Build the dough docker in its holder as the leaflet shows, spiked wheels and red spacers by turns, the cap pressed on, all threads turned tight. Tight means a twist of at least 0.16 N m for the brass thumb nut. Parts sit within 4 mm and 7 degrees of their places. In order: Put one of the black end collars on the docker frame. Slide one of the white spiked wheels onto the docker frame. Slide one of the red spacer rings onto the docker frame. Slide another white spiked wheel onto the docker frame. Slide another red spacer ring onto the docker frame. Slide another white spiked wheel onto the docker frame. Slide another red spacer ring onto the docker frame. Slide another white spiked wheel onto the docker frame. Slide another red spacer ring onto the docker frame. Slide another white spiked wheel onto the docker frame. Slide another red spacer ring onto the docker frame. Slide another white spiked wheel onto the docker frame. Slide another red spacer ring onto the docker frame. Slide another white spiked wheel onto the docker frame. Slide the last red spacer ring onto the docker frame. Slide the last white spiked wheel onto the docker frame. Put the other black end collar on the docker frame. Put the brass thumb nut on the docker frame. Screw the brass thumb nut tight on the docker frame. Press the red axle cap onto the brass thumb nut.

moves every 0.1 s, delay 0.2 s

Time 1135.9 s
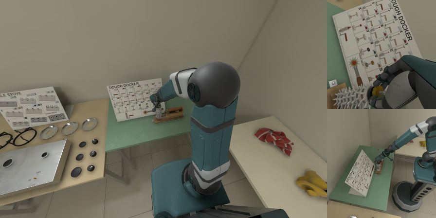C550 R487646386517597515437499578020t514525624i524557625m506562625e524534298 E490550

R506500503492528518500t507529490m499484493
R507500502494528518500
R507500501496527519500t510529490m499482492
R507501501497525518500
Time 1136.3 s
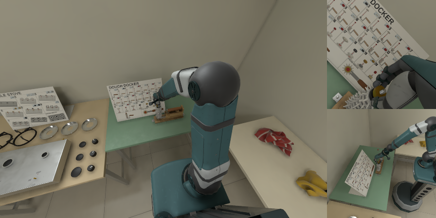C550 R487646386492600499475500597019t509526624i524555624m507564625e525535299 E490550

R507501500498520515500t512528490
R508501500499515511500t504520494i498494498m498485494
R507501500500509506500t495503499i500501500m500497499
Rt491490502i502506502m501504501
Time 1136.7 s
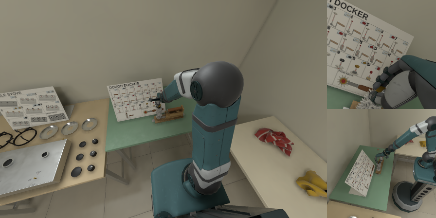C550 R488646386471596501503500600004t523536622i523549622m506561624e526534298 E490550

Rt491489502i502508502m501507501
R505501499t491490501i501508501m500508501
R502500499500500500500t491490500i500514501m500509500
Rt493493500i500517501m499506500
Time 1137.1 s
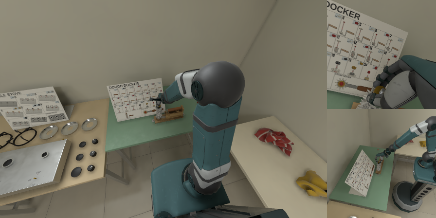C550 R488646386469595502507500600022t520524624i525556624m507566625e526534298 E490550

Rt498497500i499514501
Rt501502500i499505500
R499500500t502504500
hold
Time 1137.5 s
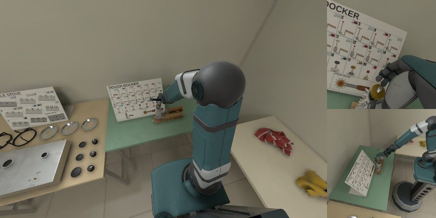C550 R488646386469595502507500600041t513517624i524574625m506573626e526534298 E490550

hold
hold
R500500500500494495500
R498499500500487489500
R496499501501479483500
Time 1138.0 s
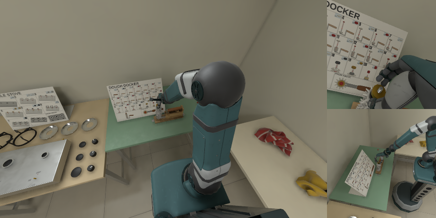C550 R488646386469595502507500600038t515520624i524573625m506573626e526534298 E490550

R495499500503472480500
R495500499506468478500
R495500498508466478500
R495500497511467479500
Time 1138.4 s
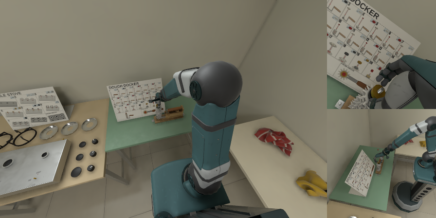C550 R488646386490599498479500598038t515520624i524573625m506573626e525535298 E490550

R496501496513469481500
R498501496512475485500
R498501497509482489500t500504500i500496500m500494499
R499500498505491494500
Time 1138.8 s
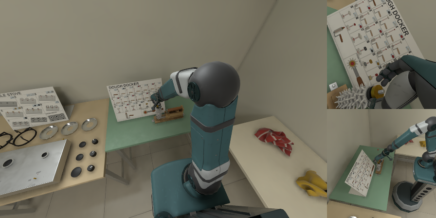C550 R487646386519596518433499574038t515520624i524573625m506573626e524534297 E490550

R499500499502497498500t500504500i500496500m500495500
Rt500498500i500496500m500496500
Ri500496500m500496500
Ri500496500m500495500
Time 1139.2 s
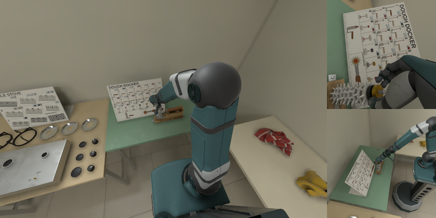C550 R487646385524593527425500566030t515523624i524569625m506568625e524534297 E490550

Ri500496500m500496500
Ri500496500m500496500
Ri500496500m500501500
Ri500496500m500501500
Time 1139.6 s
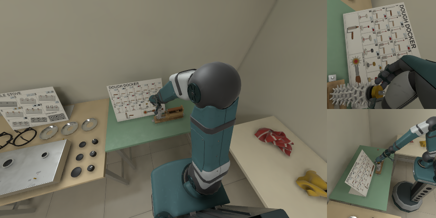C550 R487646385524593527425500566028t515520624i524564625m506563625e524534297 E490550

Ri500496500
Ri500496500
Rt501510499i499497499m500496499
Rt501516497i499495498m500493497
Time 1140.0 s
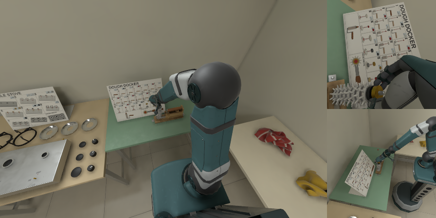C550 R487646385524593527425500566026t515520624i524559626m506563625e524534297 E490550

R501500501500501501500
R501499501497505503500t502516496i499493497m500493497
R501499502494509506500t502519495i498491496m499492496
R501499503491516510500t502520495i498490496m499491496
R502499504490522513500t503521494m499490496
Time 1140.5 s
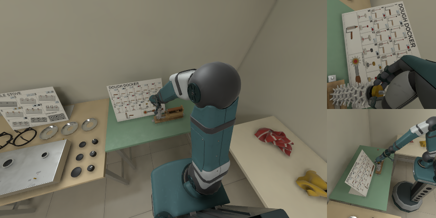C550 R487646385523594525427500568022t515523624i524560625m507562625e524534297 E490550

R504499503490525515500t505524493i498489496m500489495
R505499503491527517500t507527492i498489496m499487495
R505499502492528518500t506528491i498489496m499486494
R506500502493528518500t506527491m499485493
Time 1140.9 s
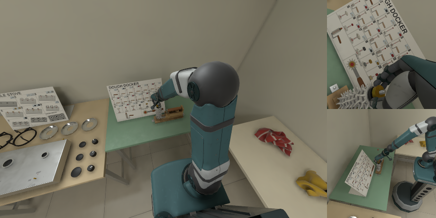C550 R487646386511599507448499586021t512524624i524558624m506562625e524535298 E490550

R507500501495527518500m499484493
R508500501497525518500
R508501500499520515500t504527491i498490497m499479492
R508501500500514511500t502520494i498494498m499484494
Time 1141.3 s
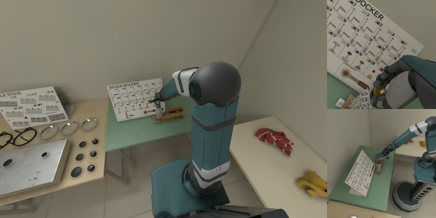C550 R487646386482598498489500599016t516528623i523554624m506564625e526534298 E490550

R507502500500508506500t496504499i500501500m499497499
R507501500t494494501i501506501m499504501
Rt494493500i501507501m500506500
Rt494494500i501507501m500507500
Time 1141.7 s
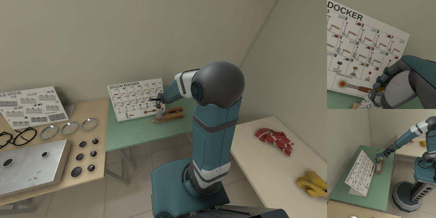C550 R488646386469595502506499600012t521530623i523551623m506562625e527534298 E490550

R501501500t494492500i500517501m500508500
Rt494494500i501518501
Rt497497500i500514500
Rt500502500i500503500
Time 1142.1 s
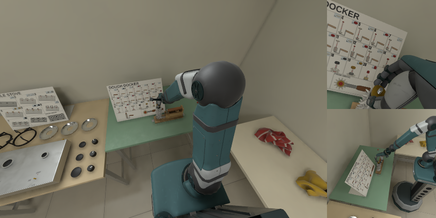C550 R488646386469595502507500600034t516520624i524567625m506571625e526534298 E490550

R499500499m500501500
hold
hold
R501500500
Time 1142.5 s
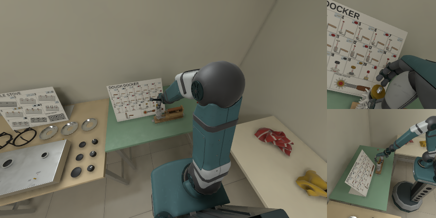C550 R488646386469595502506500600038t515520624i524574625m506573625e526534298 E490550

R501500500500499499500
R499499500500494495500
R498499501500488490500
R496499501501480484500
R495500500503473480500
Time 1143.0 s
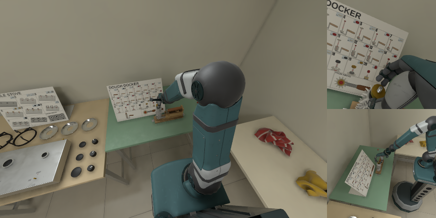C550 R488646386473596501501500600038t515520624i524573625m506573625e526534298 E490550

R495499499506468478500
R495500498508466478500
R495500497511466479500
R496501496512469481500
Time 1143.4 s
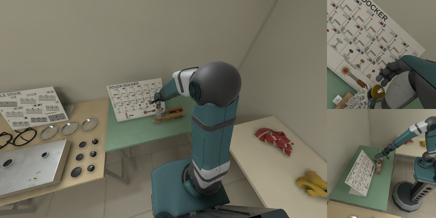C550 R488646386498600500468499595038t515520624i524573625m506573625e525535299 E490550

R498501496511475485500
R498500497509482489500t500504500i500496500m500495500
R499500498506490495500
Ri500496500m500495500
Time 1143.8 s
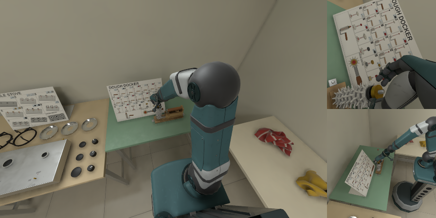C550 R487646386522595522429500570037t515521624i524573625m506573625e524534297 E490550

R500500500500500500500t500498500i500496500m500495500
Rm500495500
Ri500496500m500495500
Ri500496500m500495500
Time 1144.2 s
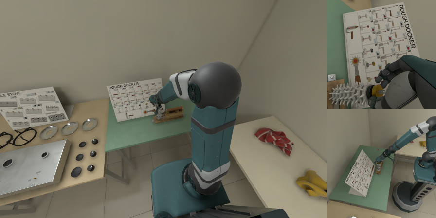C550 R487646386524593527425500566030t515522624i524568625m506566625e524534297 E490550

Rm500495500
Ri500496500m500499500
Ri500496500
Ri500496500
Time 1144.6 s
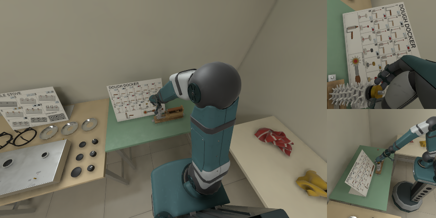C550 R487646386524593527425500566027t515520624i524563625m506561626e524534297 E490550

Ri500496500
Rt500507500i499499500m500497499
Rt501518497i498494498m499492497
Rt502526493i498490496m499488495
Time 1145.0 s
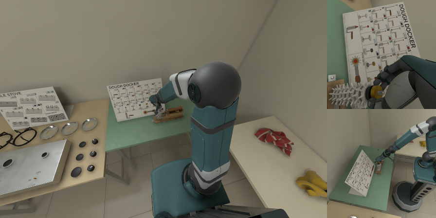C550 R487646386524593527425500566025t515521624i524560626m506561625e524534297 E490550

Rt502521494i498491496m499490495
Rt502520495
R500500501497504503500t502519495
R501500502494510506500
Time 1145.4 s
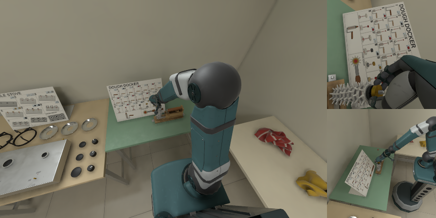C550 R487646385524593527425500566021t515524624i524560625m506561625e524534297 E490550

R502499503491517510500
R502499503490522513500t503523493i499490496m500489495
R503499503490525515500t505525492i498489496m500487494
R504499503491527517500t508528491i498488496m500485494
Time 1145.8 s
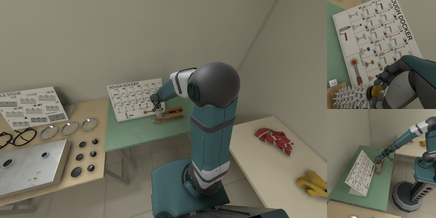C550 R487646386515598511441500580021t511524624i524559624m506561625e524535298 E490550

R505499503492528518500
R507500502493528518500t510528491i498490496
R507501501495527518500m499483492
R507501500497525518500
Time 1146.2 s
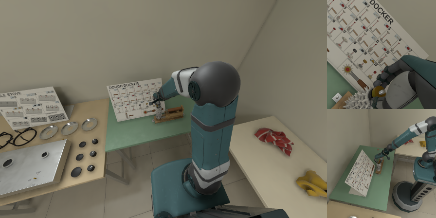C550 R487646386492600498475500597020t511525624i524556624m507563626e525535299 E490550

R507501500499520515500t512528491
R506501500500515511500t510521494i498494497m497486494
R506501500500508506500t498506499i500499500m499495499
Rt494498500i501502501m500501501
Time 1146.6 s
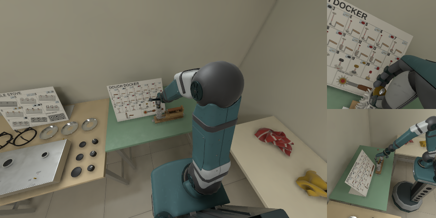C550 R488646386471596502504500600019t515525624i523555624m508563625e526534298 E490550

Rt494496499i500504500m501503500
Rt495495499i500505500m501505499
Rt500493500i500514500m500510499
Rt504495501i500516501m499508500
